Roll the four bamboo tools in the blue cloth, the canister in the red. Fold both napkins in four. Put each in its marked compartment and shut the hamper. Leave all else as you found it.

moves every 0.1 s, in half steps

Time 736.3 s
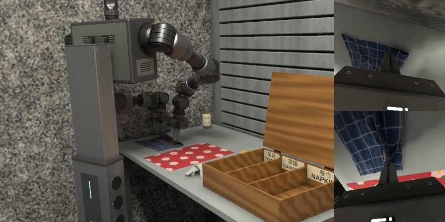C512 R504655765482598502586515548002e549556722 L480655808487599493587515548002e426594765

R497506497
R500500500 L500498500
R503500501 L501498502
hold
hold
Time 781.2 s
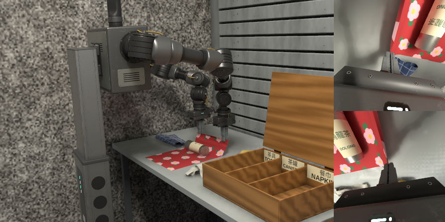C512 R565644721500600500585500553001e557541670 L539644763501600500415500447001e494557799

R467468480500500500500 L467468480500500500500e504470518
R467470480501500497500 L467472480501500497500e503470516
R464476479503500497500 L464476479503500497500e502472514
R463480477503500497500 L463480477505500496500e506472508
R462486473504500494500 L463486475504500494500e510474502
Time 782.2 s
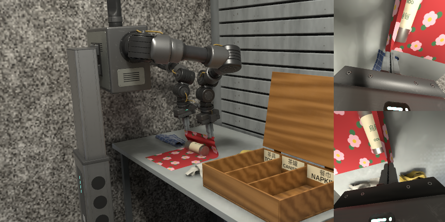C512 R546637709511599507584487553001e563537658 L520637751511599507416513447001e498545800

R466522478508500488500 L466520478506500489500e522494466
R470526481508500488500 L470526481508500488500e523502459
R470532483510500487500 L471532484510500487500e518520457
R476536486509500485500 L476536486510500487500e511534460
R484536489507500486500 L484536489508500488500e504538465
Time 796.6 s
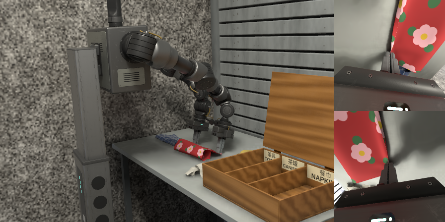C512 R557660716475596484581529551001e538557689 L530660758476596484419471449002e504552785

R493504494502500499500 L494500496502500499500
R487504490503500497500 L489502494503500497500
R487502490504500494500 L488502492504502494500
R488498492504500494500 L487502490504500494500e496492515
R486500493504500494500 L485500491504500494500
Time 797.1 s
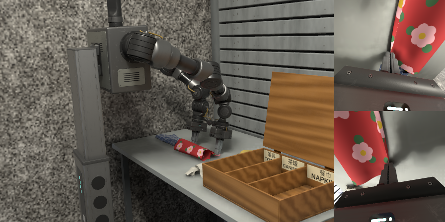C512 R555660714479597487582525552001e546555681 L528660757479597487418475449002e503551788

R486500493 L486500493
R491500495501500497500 L491500495501500497500
hold
hold
hold
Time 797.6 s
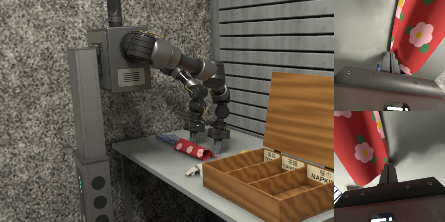C512 R553660713481597488582522552001e549554677 L526660755481597488417477448002e502550790

hold
R500500500500500500523 L501500502500500500522
R501500502 L503500503
R506498504502500499500 L506500504502500499500
R510498507503500497500 L509498505503500497500
R511494506504500494500 L511494506504500494500
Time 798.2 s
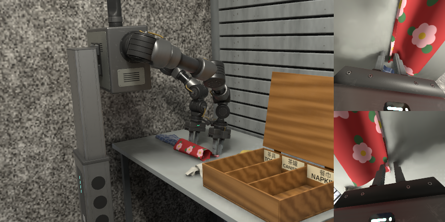C512 R554660714483598489583521552024e549554677 L528660756483598489417479448024e502550789

R510490509506500493500 L512488508505500491500
R511478506507500490500 L510478509507500490500
R511468504508500488500 L510468507508500488500
R508454503509500485500 L508454503507500486500
R506442499509500485500 L504442500509500485500
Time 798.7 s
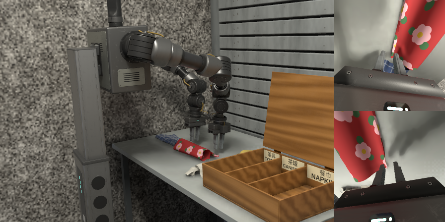C512 R557652716493600496584508553024e555549670 L530652758493600495416491447024e502545794

R512434482510500487500 L502438490510500487500
R516436462508500488500 L500440480508500488500
R524448450 L496452476506500493500e510464498
R527460448 L494464476e510472493
R524474456 L494480483
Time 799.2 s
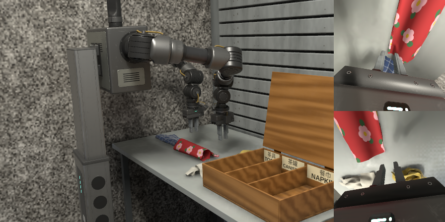C512 R562638705500600500585500553024e563538655 L530639753500600500415500447024e503535796

R518484466 L496492491
R509492481
R502496495500500500500
R500500500
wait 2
L500498500
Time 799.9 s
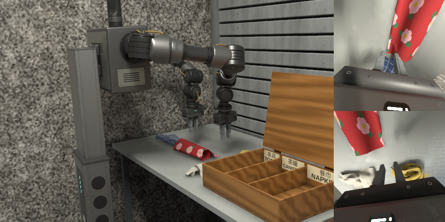C512 R564637702500600500585500553024e565536650 L529639752500600500415500447024e504535795

hold
hold
hold
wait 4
L497502488501500497540
L493504475502500495540
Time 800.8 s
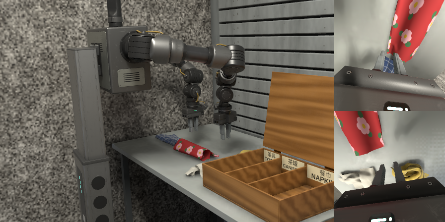C512 R564637702500600500585500553024e565536650 L529639752500600500415501447024e504535795

L488504459504500494540
L487504451505500491540
L488506448507500490540
L487506447507500490529
L485506447507500490500
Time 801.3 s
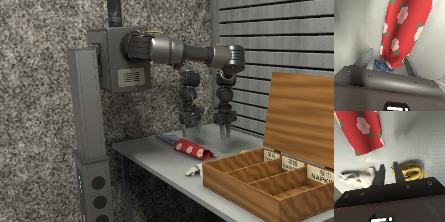C512 R564637702500600500585500553024e565536650 L526640740508600505416509447092e508538786

L485506447505500491500
L486506449505502491500e516510443
L486508449505500491500
L489516455505500491500
L495528465506500493500
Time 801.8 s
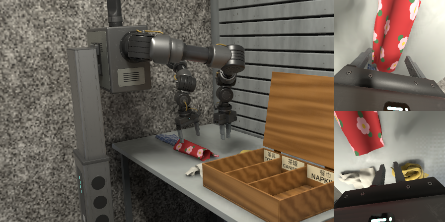C512 R564637702500600500585500553024e565536650 L523643727516598510417518447092e511542772

L502542484
L506548499
L507548506
L507542506
L506532504
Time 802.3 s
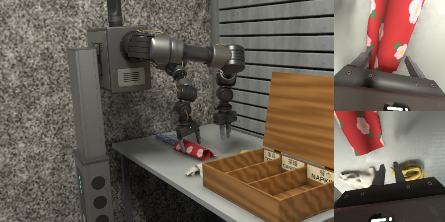C512 R564637702500600500585500553024e565536650 L524654725517598511417520448092e509551767

L503522503
L503512501
hold
hold
hold
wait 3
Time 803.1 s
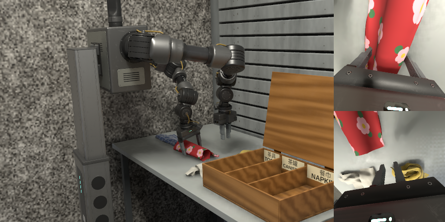C512 R564637702500600500585500553024e565536650 L525657726517598511417521448092e509553767

L500500500499500498496
hold
L498500501500500500496
L498498501500500500496
hold
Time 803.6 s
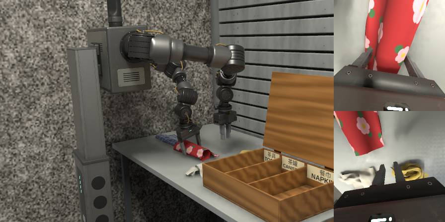C512 R564637702500600500585500553024e565536650 L525657726518598511417521448085e508553768

L500500500500500500496
L500500500500500500496
hold
L500500500500500500496
hold
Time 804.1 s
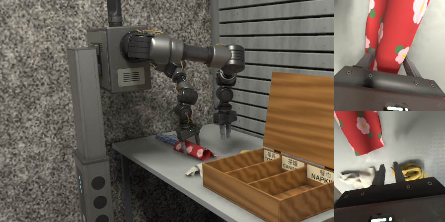C512 R564637702500600500585500553024e565536650 L525657726518598511417521448077e508553768

L499500498500500500496
hold
L500500500500500500496
hold
L500500500500500500496
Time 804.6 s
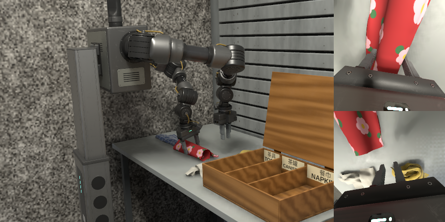C512 R564637702500600500585500553024e565536650 L525657726518598511417521448069e508553768

hold
L500500500500500500496
hold
L500500500500500500496
hold
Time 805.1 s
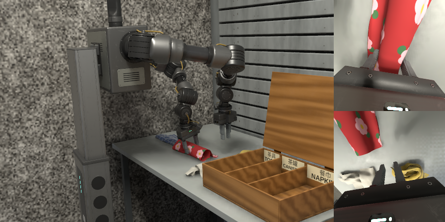C512 R564637702500600500585500553024e565536650 L525657726518598511417521448058e508553768

L500498500500500500496
hold
L500500500500500500496
L498500501500500500505
hold
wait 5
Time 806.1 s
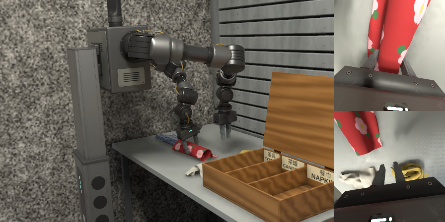C512 R564637702500600500585500553024e565536650 L525657726518598511417521448057e508553768

R505500502 L502484499
R511498504501500497500 L505466502
R516498506503500497500 L510450509
R519498509504500494500 L518440516
R520498511504500494500 L529444526
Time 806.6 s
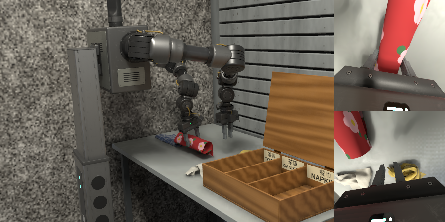C512 R568637704503600502584496553024e565536650 L527646728518598511417521448057e510547771

R521498513504500494500 L538454536
R522498510504500494500 L538468546
R522498510504500494500 L540478555
R522498510504500494500 L538490560502500499500
R520498511 L537494563501500497500
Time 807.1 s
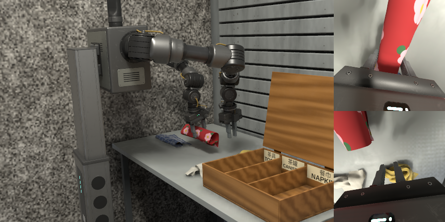C512 R573636706507600505584491553024e565536651 L537641739518598511417521448057e509539780

R520498511502500495500 L532498562501500497500
R522498510504502494500 L533500564501500497500e489484535
R522498510504500494500 L532502562
R522496510504500494500 L534504561501500497500
R519498509504500494500 L529510555
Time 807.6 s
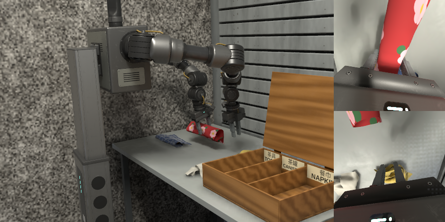C512 R579636709513599508584485553024e565536651 L546641757519597512418523448057e506536789

R517498508 L524510549501500497500
R511498506501500497500 L519508538
R509498505 L513504525
R503500503502500499500 L505502511
R500500500502500499500 L502500504
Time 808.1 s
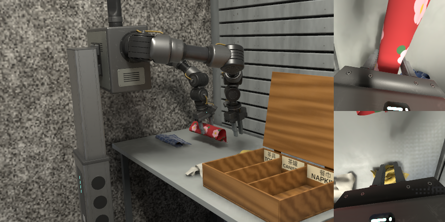C512 R582636710514599509584483552024e565536652 L550643765520597512418524448057e504537793

hold
hold
hold
hold
hold
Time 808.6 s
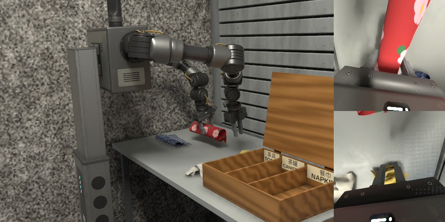C512 R582636710515598509583483552024e565536652 L550643765520597513418524448057e504538793

hold
hold
hold
hold
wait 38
L500508500
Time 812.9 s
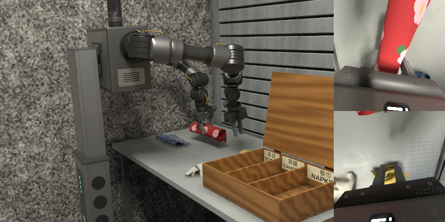C512 R582636710515598509583483552024e565536652 L550643765520597513418524448057e504538793

L503518503
L509530505
L517534508
L523532512
L530526517
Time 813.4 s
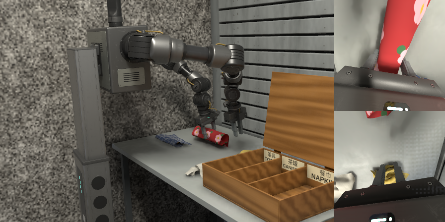C512 R582636710515598509583483552024e565536652 L554651767520597513418524448057e504543790

L531520521
L536514521
L536512521
L536512521
L533508520
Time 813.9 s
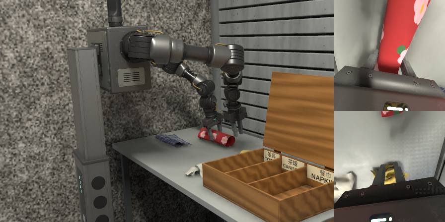C512 R582636710515598509583483552024e565536652 L563655773520597512418524448057e505548784

L529504520
L522502514
L515500509
L509500505
hold
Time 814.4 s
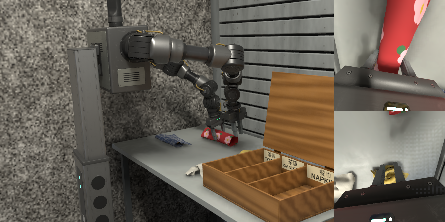C512 R582636710515598509583483552024e565536652 L568656776520597513418524448057e506550779

L500498500
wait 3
L500500500
L500502500
hold
L497502499
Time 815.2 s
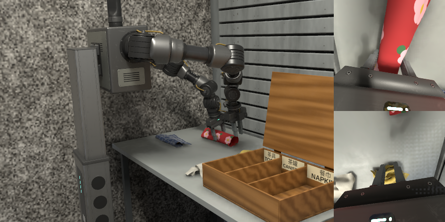C512 R582636710515598509583483552024e565536652 L568657776520597513418524448057e506551779

hold
L500502500
hold
L500502500
L500498500
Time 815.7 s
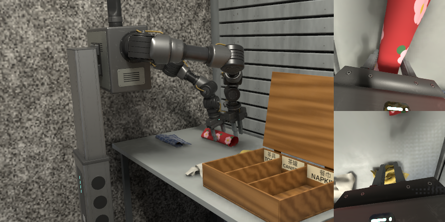C512 R581635710515598509583483552024e565536652 L568657776520597513418524448057e506551779

hold
hold
hold
hold
hold
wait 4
